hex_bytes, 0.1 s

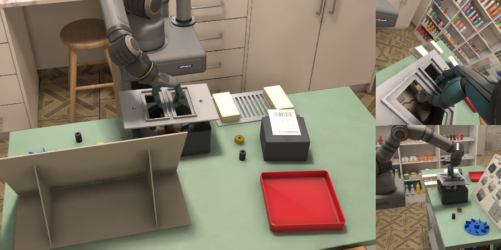R -60 834 1105, 0 100 0, 98 0 20, 26, tips 12 20 104, 19 59 105, 5 59 106. Base. Camera 1748, 0 64 77, 100 0 0

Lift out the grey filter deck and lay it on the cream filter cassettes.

7FE8087D7800800800DC4800800800800800800800800800800800800
